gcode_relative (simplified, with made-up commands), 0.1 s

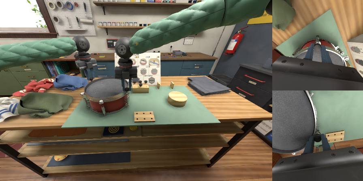R 597 64 154, -1 1 -100, 9 -100 -1, 24. L 732 331 156, 1 1 -100, 75 -66 0, 24. Base. Head 1 32. Camera 151 5 423, 84 1 -54, 2 -100 0

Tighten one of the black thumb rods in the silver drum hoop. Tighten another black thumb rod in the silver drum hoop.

T1 G91 G1 X0.0 Y-0.1 Z0.0 A0.2 B-0.2 C-6.2 S0.0
T2 G91 G1 X0.0 Y0.7 Z0.1 A0.1 B-0.1 C-6.3 S0.3
